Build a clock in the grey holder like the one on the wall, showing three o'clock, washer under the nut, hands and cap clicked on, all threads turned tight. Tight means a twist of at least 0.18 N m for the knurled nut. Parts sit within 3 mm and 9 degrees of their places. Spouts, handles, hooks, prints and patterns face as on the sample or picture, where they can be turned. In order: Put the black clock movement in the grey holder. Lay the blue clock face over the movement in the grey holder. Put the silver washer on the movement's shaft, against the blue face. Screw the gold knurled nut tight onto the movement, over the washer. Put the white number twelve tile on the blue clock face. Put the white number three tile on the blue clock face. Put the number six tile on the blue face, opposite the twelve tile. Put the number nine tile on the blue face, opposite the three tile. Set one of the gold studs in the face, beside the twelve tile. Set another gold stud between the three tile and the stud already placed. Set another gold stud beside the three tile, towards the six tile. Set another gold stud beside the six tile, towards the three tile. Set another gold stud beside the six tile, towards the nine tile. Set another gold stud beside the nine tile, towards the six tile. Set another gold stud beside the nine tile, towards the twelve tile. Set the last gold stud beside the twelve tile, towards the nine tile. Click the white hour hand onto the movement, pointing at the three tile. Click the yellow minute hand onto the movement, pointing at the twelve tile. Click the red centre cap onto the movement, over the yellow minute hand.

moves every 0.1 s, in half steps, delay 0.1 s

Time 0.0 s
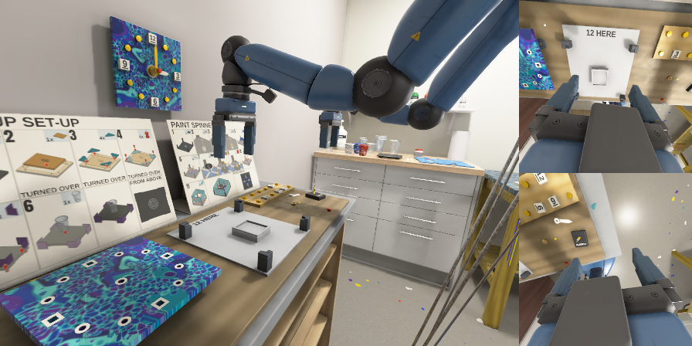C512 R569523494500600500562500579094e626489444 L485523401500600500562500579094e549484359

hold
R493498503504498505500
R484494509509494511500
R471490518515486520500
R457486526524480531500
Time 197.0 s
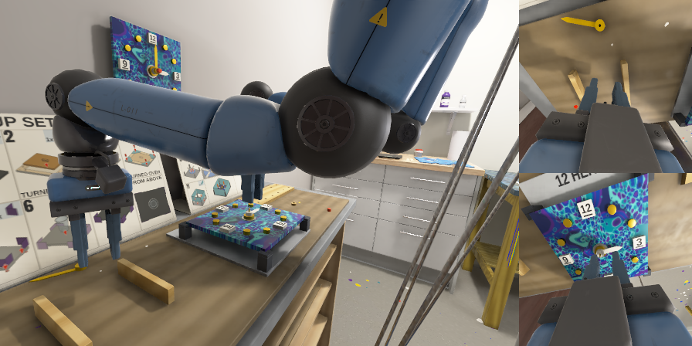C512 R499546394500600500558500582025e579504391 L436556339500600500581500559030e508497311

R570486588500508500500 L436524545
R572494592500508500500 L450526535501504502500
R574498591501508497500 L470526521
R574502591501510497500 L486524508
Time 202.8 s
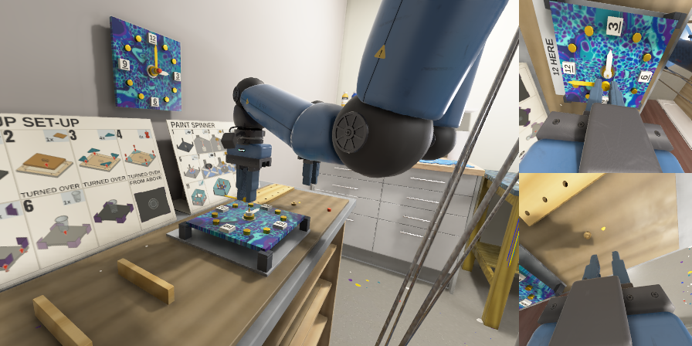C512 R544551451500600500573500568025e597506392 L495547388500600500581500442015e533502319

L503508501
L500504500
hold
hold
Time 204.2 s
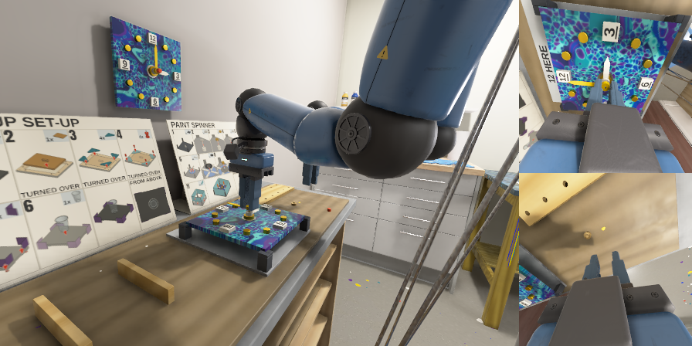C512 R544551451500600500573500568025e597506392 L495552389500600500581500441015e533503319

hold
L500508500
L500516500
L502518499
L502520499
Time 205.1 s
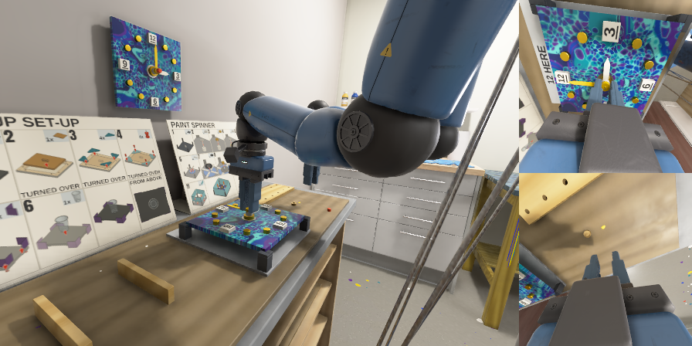C512 R545550450499600501573500568025e597506392 L495553389499600501581501442015e533502319

hold
hold
L501524497
L501512497
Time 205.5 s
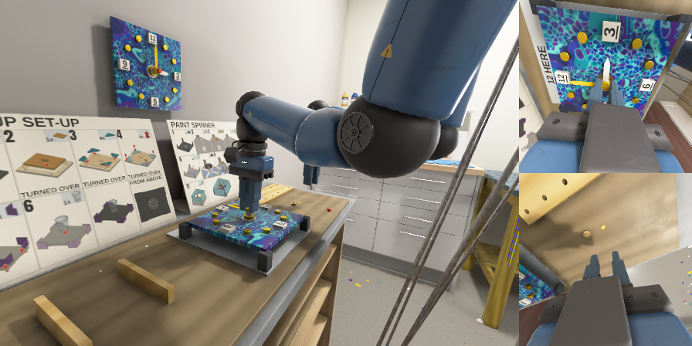C512 R545551450499600501573500568025e597506392 L495553389500600501581501441015e533503319

L502502499
L502492499
hold
L502492499
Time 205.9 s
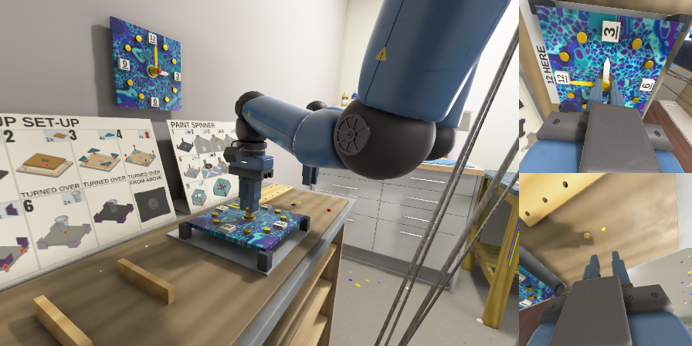C512 R544551451500600500573500568025e597506392 L495553389500600500581500441015e533503319

hold
L500494500
hold
hold
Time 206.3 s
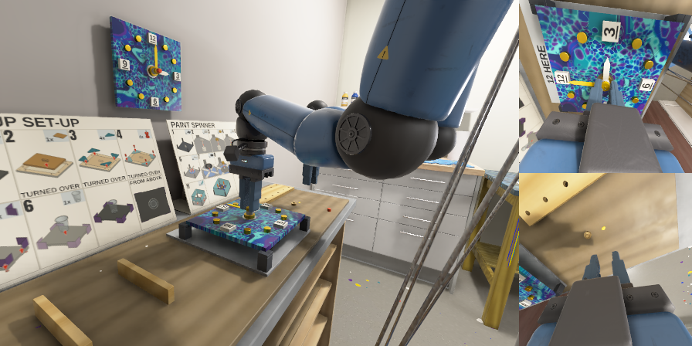C512 R544551451500600500573500568025e597506392 L496552389500600500581500441015e533503319

hold
hold
hold
R511506491 L502500499
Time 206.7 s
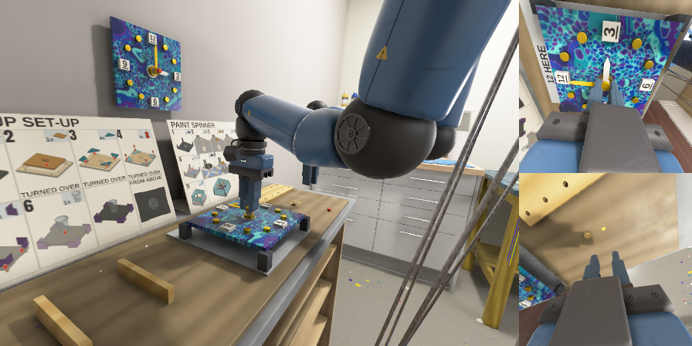C512 R544551451500600500573500568025e597506392 L496552389500600500581500441015e533503319

R525514481500502500500 L502504499500500500510
R541522468
R553532459 L501496497
R555540460 L500484496
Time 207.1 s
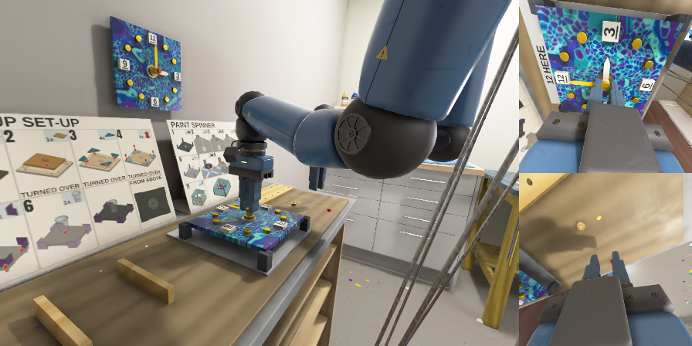C512 R552556444500600500574500567025e605506384 L496553389500600500581500441026e533503318

R549540465 L497474488500496500500
R530536477 L487474468500482500500
R511530491 L476480445500466500500
R501516497 L467484423500448500500
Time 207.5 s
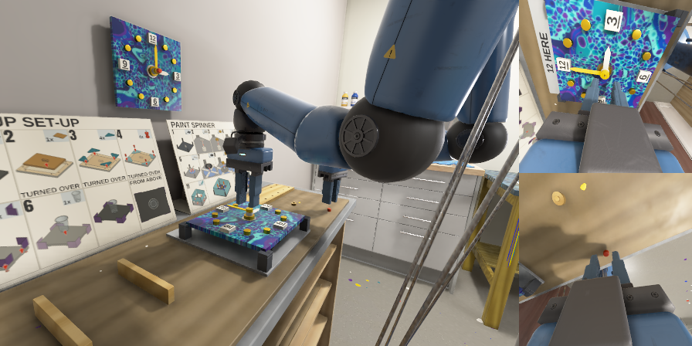C512 R559564439499600500574500567025e610504377 L493547382500600501588500453025e534504315

L460488406497432499500
L457492399497426499500
L457494399498426501500
L457496399498426501500
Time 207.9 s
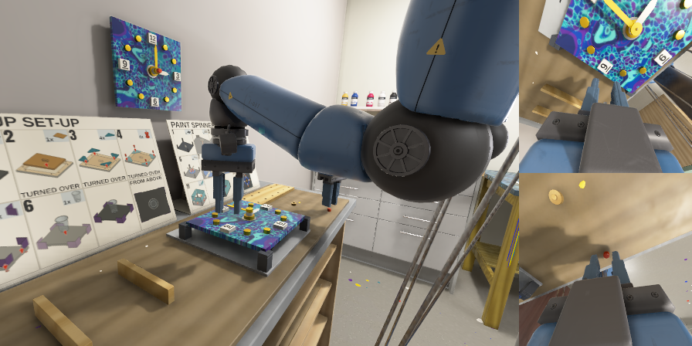C512 R559564439500600500574500567025e610504377 L483545361501600500600499505025e537505305

L457500399498424501500
L456504397498424501500
L456504397498426501500
L457508399498426501500
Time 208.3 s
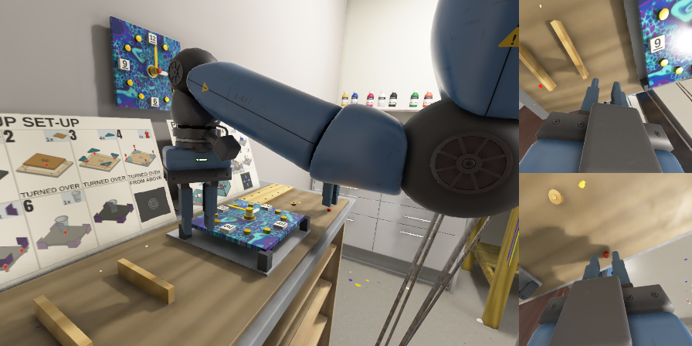C512 R559564439500600500574500567025e610504377 L474545338501600500581499559025e541506299

L459512404498426501500
L465514419498428501500
L473516438498432501500
L482518460498450501500
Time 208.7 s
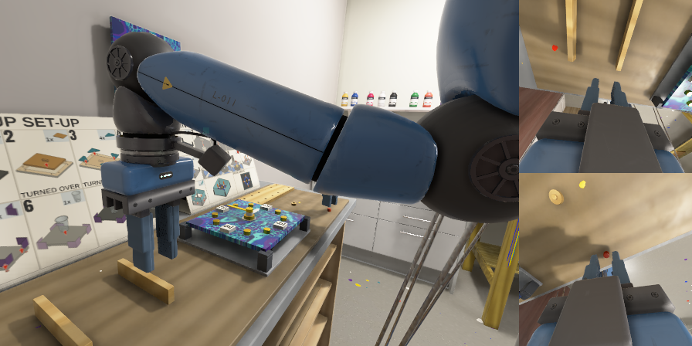C512 R559564439500600500574500567025e610504377 L466548320501600500538500592025e541506298

L488516477498468501500
L495510489
L499502498500496500500
R502500499
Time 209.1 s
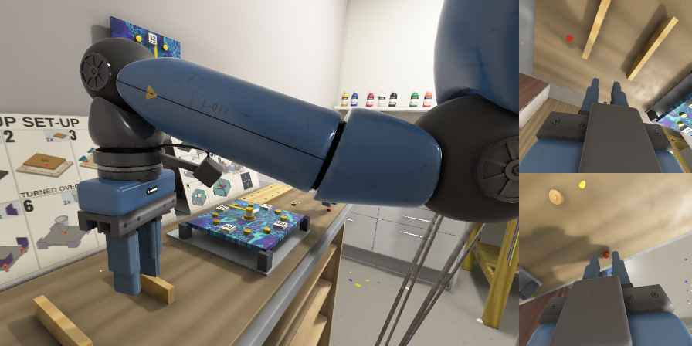C512 R559564439500600500574500567025e610504377 L465551317501600500524500597025e541506298

L500500500
R500502500
R500510500
R502518499
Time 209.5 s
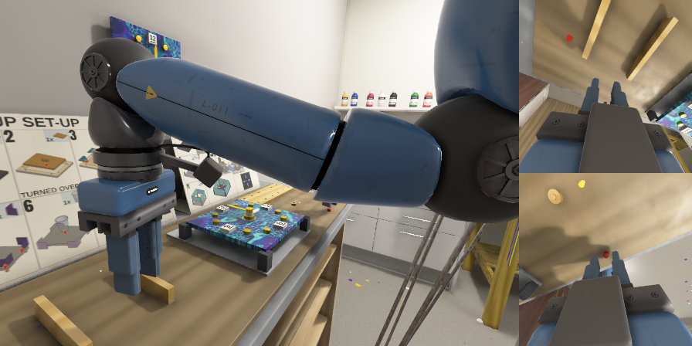C512 R559565439500600500574500567025e610504377 L465551317501600500524500597025e541506298

R502520499
R502518499
R500510500
hold
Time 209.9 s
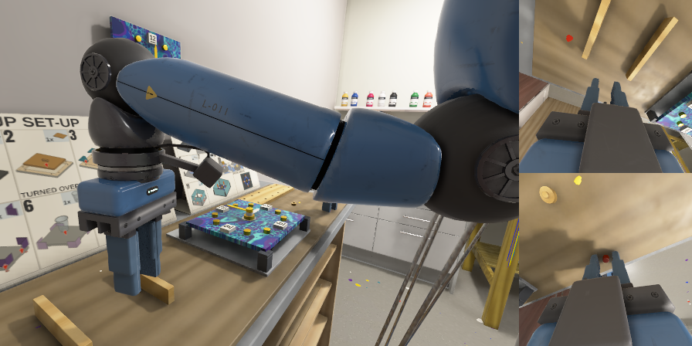C512 R559569439500600500574500567025e610504377 L465551317501600500524500597025e541506298

R500500500
R500500500500502500475
hold
hold
hold
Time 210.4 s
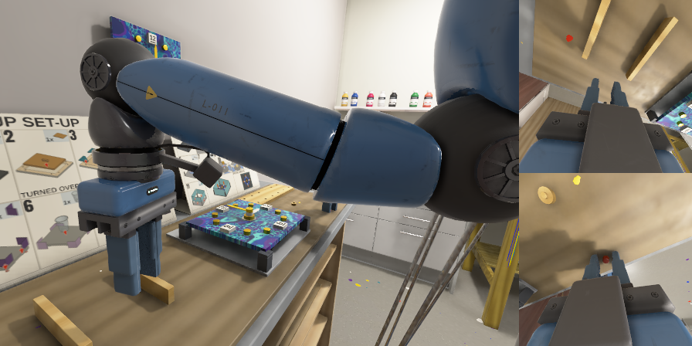C512 R559569439500600500575500567025e610504377 L465551317501600500524500597025e541506298

hold
hold
hold
hold
R494488496500496500500
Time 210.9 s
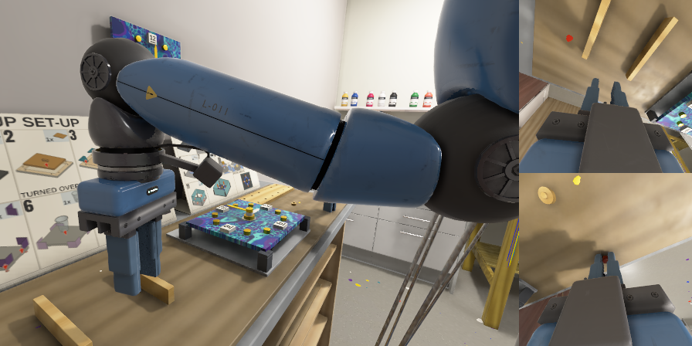C512 R559569439500600500575500567011e610504377 L465551317501600500524500597025e541506298

R484476487500492500500
R467468472499484498500
R451464459500476500500
R433462447498472501500
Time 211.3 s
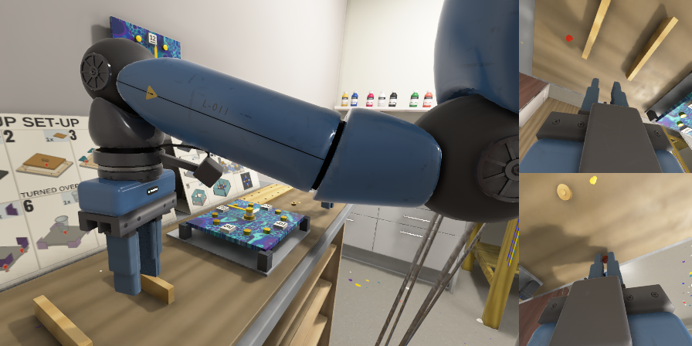C512 R554564435500600501568499573011e611504379 L465551317501600500524500597025e541506298

R421464437498468501500
R415464433498466501500
R412466432498466501500
R412468432498468501500
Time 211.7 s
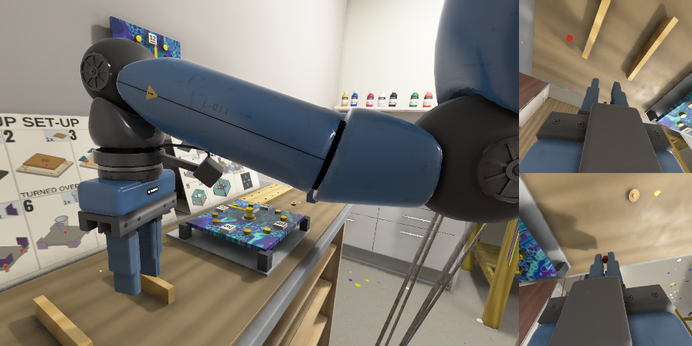C512 R537556421500600501548499588011e607506387 L465551317501600500524500597025e541506298

R411472430498468501500
R409474429498466501500
R411474430498466501500
R411476430498466501500
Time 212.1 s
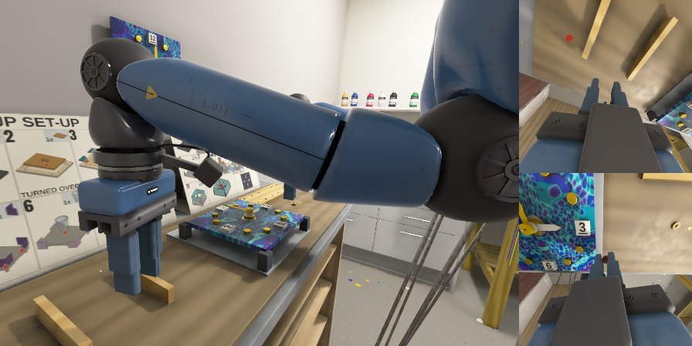C512 R517550406500600500525500597011e592506391 L465551317501600500524500597025e541506298

R415482433500468500500
R425490442500472500500
R440498453498476501500
R462506470498484501500
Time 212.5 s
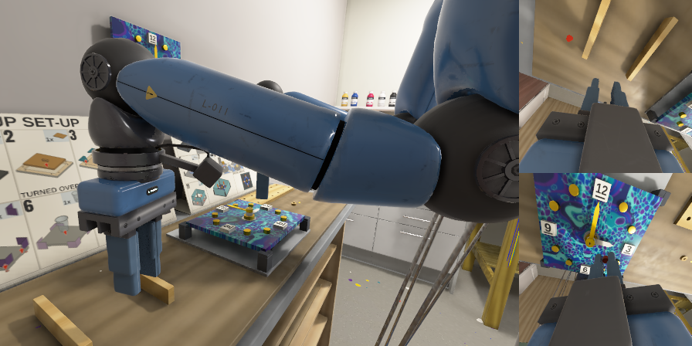C512 R499547392501600501502499600011e576503390 L465551317501600500524500597025e541506298

R481512486
R493512494499498503500
R497508499
R501504502500500500500
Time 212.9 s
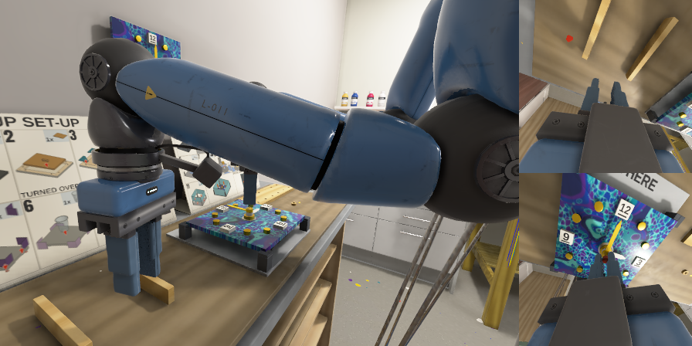C512 R495549389500600500497500600011e575502390 L465551317501600500524500597025e541506298

hold
hold
hold
hold
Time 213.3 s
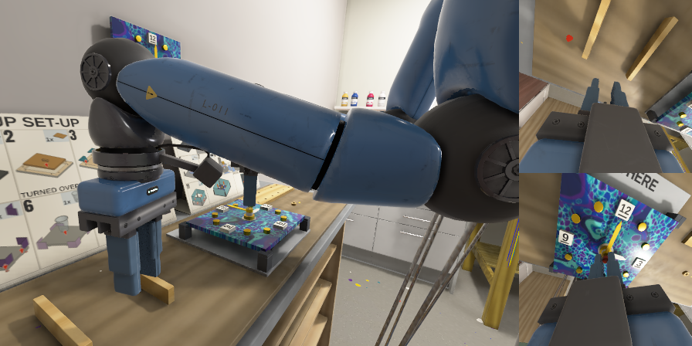C512 R495549389500600500497500600011e575502390 L465551317501600500524500597025e541506298

R502500499
R503502501
R501506502
R500508500
R499506498
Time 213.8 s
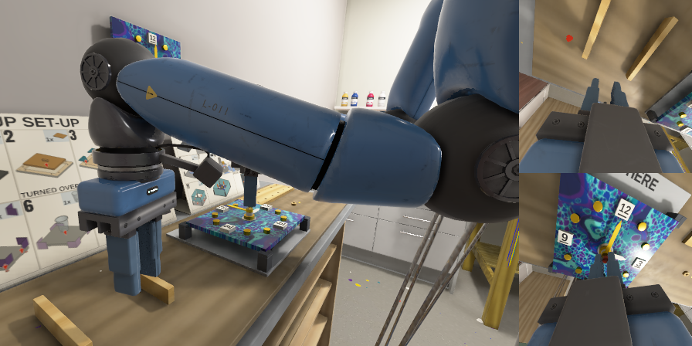C512 R496550389500600500497500600011e575502390 L465551317501600500524500597025e541506298

hold
hold
R502504499
R503502497
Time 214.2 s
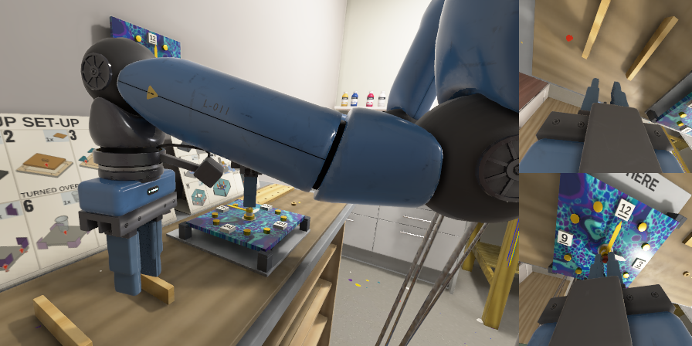C512 R496550389500600500497500600011e575503390 L465551317501600500524500597025e541506298

hold
R503502497
R501502497
R500504500
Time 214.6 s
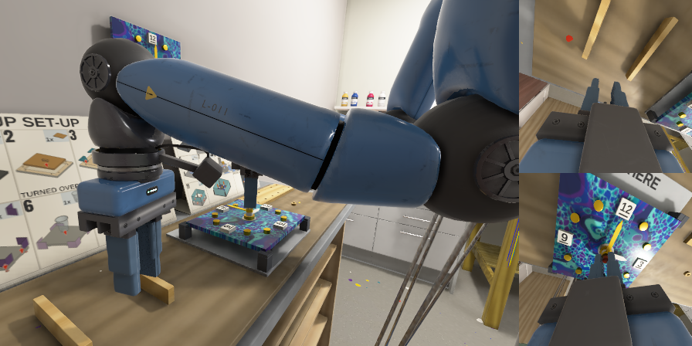C512 R496551389500600500497500600011e575503390 L465551317501600500524500597025e541506298

hold
hold
R500510500
R500520500
R500528500
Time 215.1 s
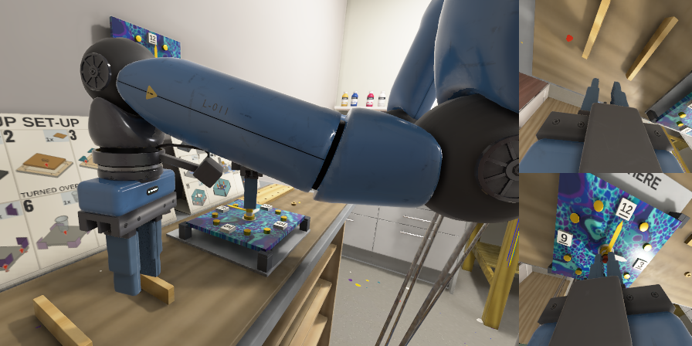C512 R496551389500600500497500600011e575502390 L465551317500600500524500597025e541506298

R500536500
R500536500 L496502502500500500500
hold
hold
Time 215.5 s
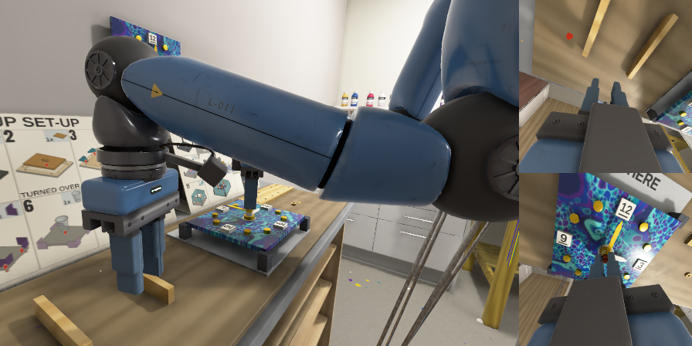C512 R496551389499600500497500600011e575502390 L466550317500600500524500597025e541506298

hold
R502524499
R502514499
R502502499
